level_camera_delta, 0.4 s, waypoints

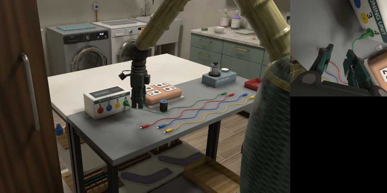R -26 526 1147, 0 100 1, 22 -1 97, 40. Base. Camera 1478, 0 40 92, 100 0 0

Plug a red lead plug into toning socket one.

R525505464499446500500 B500500500
